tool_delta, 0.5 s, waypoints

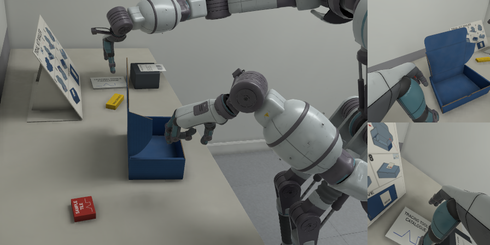R -248 675 1613, 2 100 4, -30 -3 95, 119, tips 21 -13 152, 29 124 155, 6 130 155. L 72 599 939, -4 94 35, 99 0 12, 51, tips 21 -9 153, 21 -107 155, 9 -54 93. Base. Camera 772, 5 50 86, 99 -10 0

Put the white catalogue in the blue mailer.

R508487568501503499500t500500500i500505498m500501500 L500501501500500500501t500499500i500500500m500500501 B500500500
